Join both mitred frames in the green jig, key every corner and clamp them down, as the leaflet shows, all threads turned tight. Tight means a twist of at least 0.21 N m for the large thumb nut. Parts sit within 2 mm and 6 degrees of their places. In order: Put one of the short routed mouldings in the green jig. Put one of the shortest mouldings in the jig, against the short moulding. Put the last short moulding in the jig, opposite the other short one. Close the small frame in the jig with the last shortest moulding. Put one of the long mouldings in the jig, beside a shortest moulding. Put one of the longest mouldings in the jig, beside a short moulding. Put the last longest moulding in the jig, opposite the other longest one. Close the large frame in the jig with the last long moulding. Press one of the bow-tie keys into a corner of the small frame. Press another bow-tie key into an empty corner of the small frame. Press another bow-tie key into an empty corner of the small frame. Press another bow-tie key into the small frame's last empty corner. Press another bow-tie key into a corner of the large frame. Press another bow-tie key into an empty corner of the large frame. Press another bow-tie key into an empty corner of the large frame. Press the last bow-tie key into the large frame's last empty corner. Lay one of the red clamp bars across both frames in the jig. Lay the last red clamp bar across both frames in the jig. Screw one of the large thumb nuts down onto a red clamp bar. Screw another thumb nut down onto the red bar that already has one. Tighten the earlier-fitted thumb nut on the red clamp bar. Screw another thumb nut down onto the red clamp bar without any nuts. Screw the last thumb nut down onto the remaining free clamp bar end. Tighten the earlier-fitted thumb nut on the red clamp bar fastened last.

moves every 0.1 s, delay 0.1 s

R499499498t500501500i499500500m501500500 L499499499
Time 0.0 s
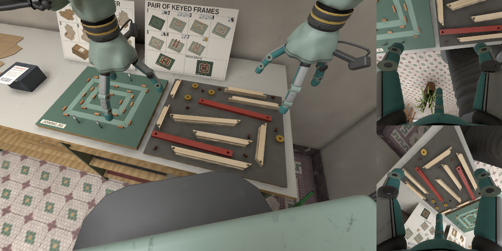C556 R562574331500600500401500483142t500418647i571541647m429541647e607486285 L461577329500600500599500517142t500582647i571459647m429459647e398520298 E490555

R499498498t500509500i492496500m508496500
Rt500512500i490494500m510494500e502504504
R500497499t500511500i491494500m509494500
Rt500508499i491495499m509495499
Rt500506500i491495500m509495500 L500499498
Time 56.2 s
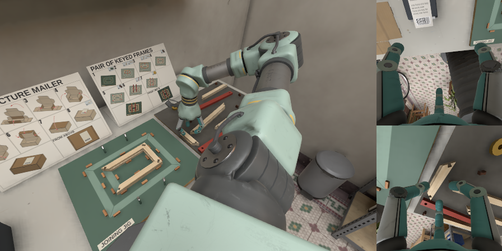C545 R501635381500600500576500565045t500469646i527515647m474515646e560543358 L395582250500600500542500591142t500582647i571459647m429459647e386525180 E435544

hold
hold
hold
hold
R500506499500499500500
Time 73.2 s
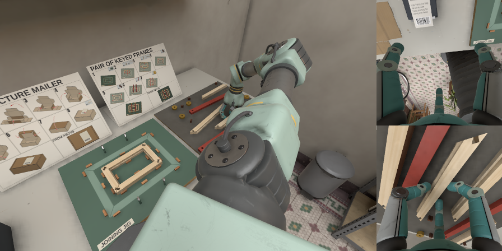C545 R553644415500600500431500572037t500473646i522513647m476514646e564547356 L395582250500600500542500591142t500582647i571459647m429459647e386525180 E435544

Rt500504500i495497500m504498500
Rt500499500i495497499m504498500
Ri495496499m504498500
Ri495496499m504497500
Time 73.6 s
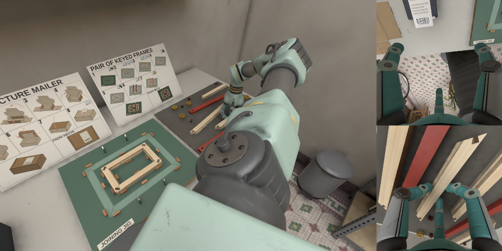C545 R553644415500600500431500572030t500475647i517511647m481512646e564547356 L395582250500600500542500591142t500582647i571459647m429459647e386525180 E435544

Ri498498500m504497500
Ri501500500m504497500
Rm504497500
Rm504497500
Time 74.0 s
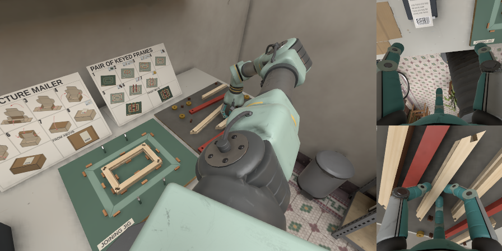C545 R553644415500600500431500572026t500473647i515510647m485509647e564547356 L395582250500600500542500591142t500582647i571459647m429459647e386525180 E435544

Rm505497500
Rm505496499
Rm506496499
Rm506495499
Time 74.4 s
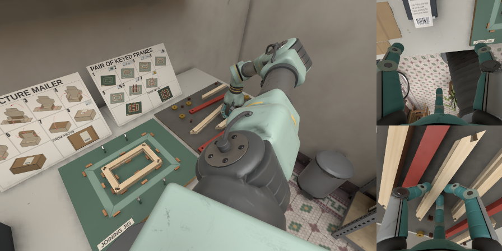C545 R553644415500600500431500572024t500473647i516510647m489508647e564547356 L395582250500600500542500591142t500582647i571459647m429459647e386525180 E435544

hold
Rm506495499
Rt500506498i493495497m508493495
Rt500508497i491494495m509492493
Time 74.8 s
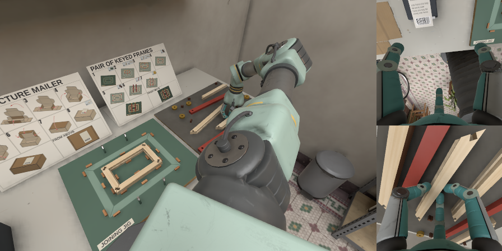C545 R553644415500600500431500572021t500473647i516510647m493507648e564547356 L395582250500600500542500591142t500582647i571459647m429459647e386525180 E435544

Rt500509497i490494495m509492493
R500497498t500510497m508492494
R500486498t500511497i493496497m508491494e506499497
R500472498t500511496i493495496m509491493
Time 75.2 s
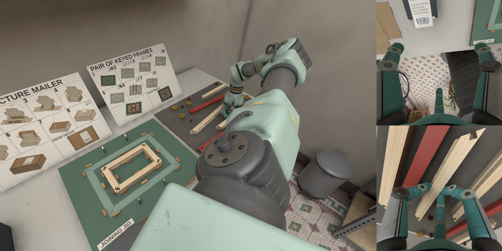C545 R553644415500600500431500572014t500474646i510506644m497506645e564547356 L395582250500600500542500591142t500582647i571459647m429459647e385525180 E435544

R497457496t500512495i492495495m510490492
R491450491500497500500t500513495i491494495m512489491
R477456481500492500500t500514495i490493494m512488490
R463467472500488500500t500515494i489493493m513487489
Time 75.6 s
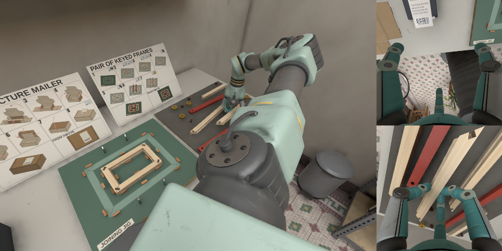C545 R551631413500600500429500571013t500474646i509506644m497506645e570540351 L395582250500600500542500591142t500582647i571459647m429459647e385525180 E435544

R452481463500484500500i488492493m514487489
R447490459500482500500t500516494i487492492m515486488e503493497
R445496457500481500500t500517493i486491491m516486487e499500501
R443498457499481501500t500518492i485491490m517486486
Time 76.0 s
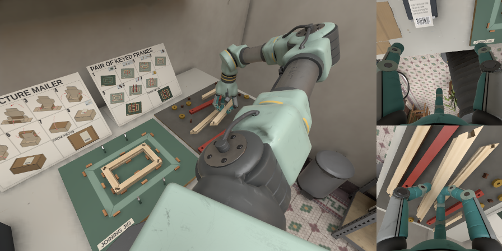C545 R536625402501600501418500557012t500474646i509506644m498506645e573536349 L395582250500600500542500591142t500582647i571459647m429459647e385525180 E435544

R443499456499481501500t500519492i485490489m518485485
R444499456499481500500i484490489m518485484
R444498456500481500500t500520491i483489488m519484483
R444498456500481500500t500521490i482489487m520484482
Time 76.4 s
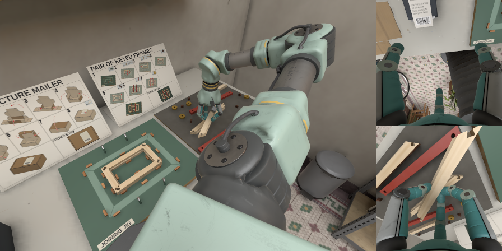C545 R516625387501600500407501537012t500475646i509506644m498506645e569538352 L395582250500600500542500591142t500582647i571459647m429459647e385525180 E435544

R444499456500481501500t500522490i481488486m521483481
R444499456500481501500i480488485m522483480
R444499456500481500500t500523489i479487484m522482479
R444499457499481500500t500524488i478487483m523481478
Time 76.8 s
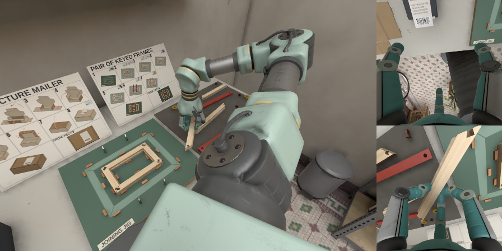C545 R497625373500600501401500515012t500475646i509506644m498506645e560544358 L395582250500600500542500591142t500582647i571459647m429459647e386525180 E435544

R443499457499481500500i478486482m524481477
R443499457499481500500t500525488i477486482m524481476
R443498456500481501500t500526487i476485480m525480475
R444498456500481501500m526480474e437536512
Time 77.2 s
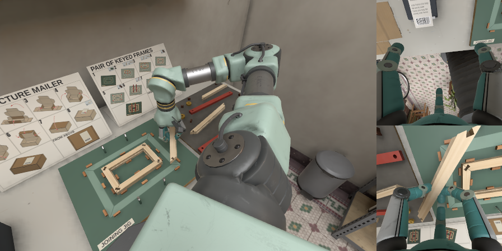C545 R477625359501600500400501492012t500476646i509506644m498507645e544556364 L395582250500600500542500591142t500582647i571459647m429459647e386525180 E435544

R444498456500481500500t500527486i475484479m526479473e432532509
R444499456500481500500t500528485i474484477m527479471e427526505
R444499456500481500500i473483477
R444498456500481500500t500529484i472483475m528478469
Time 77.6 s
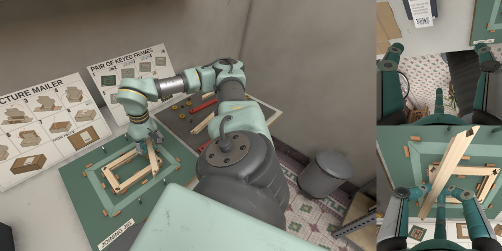C545 R458625344500600500405500470012t500476646i509506644m499507645e521566367 L396582250500600500542500591142t500582647i571459647m429459647e386525180 E435544

R444498456500481500500m529477468
R444499456500481501500t500530483i471482473m529477467
R446501458501481501500
R449504460501482501500
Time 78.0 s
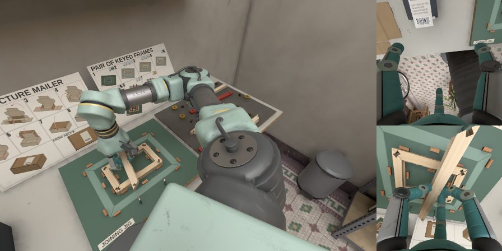C545 R439625330500600500414500449012t500476645i509506644m499507645e497570363 L396582250500600500542500591142t500582647i571459647m429459647e386524180 E435544

R456510465500484500500i471482474
R463517470500487500500
R475520480500492500500
R487520488500495501500
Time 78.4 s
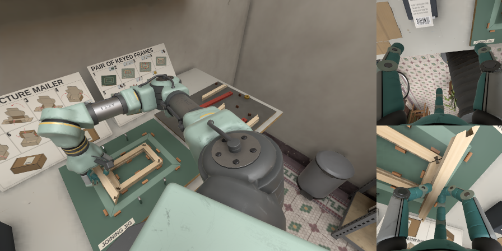C545 R424630319501600500424501435012t500476645i509506644m499507645e481574356 L396582250500600500542500591142t500582647i571459647m429459647e386524180 E435544

R495514495500498501500
R499508498
R500503499
hold
